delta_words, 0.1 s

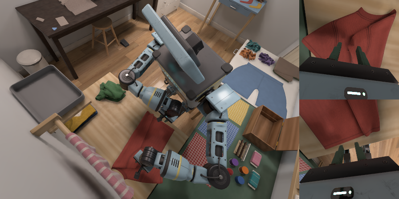R 216 863 322, -7 100 6, -76 -9 65, 34. L 69 893 36, -11 99 -13, -73 1 69, 46. Base. Camera 1709, 12 87 47, 99 -14 0

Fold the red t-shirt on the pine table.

R right 0 L left 1 down 9 away 6 tipaway 1 cw 2 tipright 1 open 2 B500500500
